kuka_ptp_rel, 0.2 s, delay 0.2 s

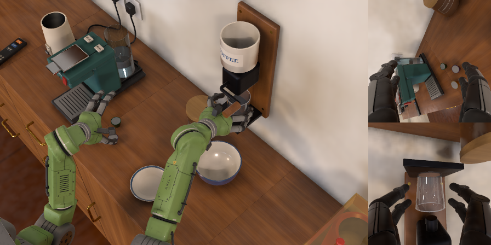R joints -28 63 -3 56 148 59 90, 853 141 212, 89 22 -41, -24 97 0, 81, tips 18 -49 147, 18 49 147, -18 49 147, -18 -49 147. L joints 19 9 28 122 127 130 147, 564 389 194, 73 36 -58, -42 -42 -80, 126, tips 18 74 147, 18 -74 147, -18 -74 147, -18 74 147. Torso joints 625. Camera 156 -525 1451, 36 47 -80, 75 -66 -5

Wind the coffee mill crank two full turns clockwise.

R: PTP_REL {A1 -2.96, A2 -7.81, A3 4.52, A4 10.16, A5 -8.90, A6 10.11, A7 -0.49}
R: GRIP(81.7)
L: PTP_REL {A1 0.04, A2 0.06, A3 -0.08, A4 -0.06, A5 0.11, A6 -0.10, A7 0.06}
